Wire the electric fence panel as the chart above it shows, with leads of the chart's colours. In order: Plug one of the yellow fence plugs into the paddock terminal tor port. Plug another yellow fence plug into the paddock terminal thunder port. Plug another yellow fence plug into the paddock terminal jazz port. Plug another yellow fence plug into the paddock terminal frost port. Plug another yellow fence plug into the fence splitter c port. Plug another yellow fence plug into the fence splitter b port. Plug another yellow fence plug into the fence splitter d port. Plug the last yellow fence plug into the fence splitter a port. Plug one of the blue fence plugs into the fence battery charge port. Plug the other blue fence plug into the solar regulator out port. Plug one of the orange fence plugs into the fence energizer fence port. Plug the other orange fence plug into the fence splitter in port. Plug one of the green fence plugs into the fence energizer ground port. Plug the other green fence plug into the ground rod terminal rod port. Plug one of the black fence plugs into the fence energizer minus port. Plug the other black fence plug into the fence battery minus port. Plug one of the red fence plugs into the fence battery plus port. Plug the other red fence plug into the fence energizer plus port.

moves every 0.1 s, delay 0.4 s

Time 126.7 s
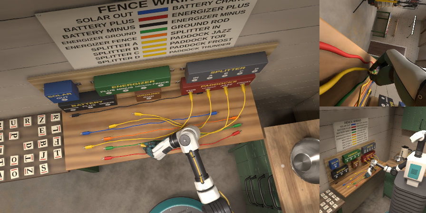C575 R488822286425556535458499409000t508539624i516558626m507545563r490541557l478542551e558792218

Rt504506499i501492498
Rt500499500i500499500
Rt500498500i500502500
Rt501496500i500504499
Rt503492500i499508499m500500502r500499502l500499501
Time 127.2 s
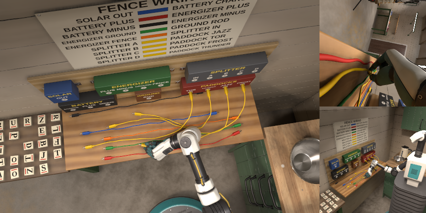C575 R489822286425556535457500410000t508539624i517558627m507545562r490543556l478542551e558792218

Rt507491500i499507498m500499507r500497503l501497503
Rt506494500i498507499m500499505r500498506l500499504
Rt504498500m500499507l500499503
R500495499t503501501m499500505r500500503l500500506
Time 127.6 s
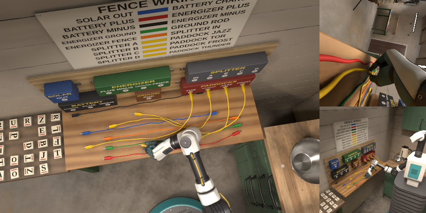C575 R489822286425556535457499410002t507535624i517560626m507545562r490543556l478542551e558792218

R500487499t504501501i500498501m499500505r500500502
R500480499i500496501r500500502
R499477499m500500502r500500502
R499482499t499500500r500500502
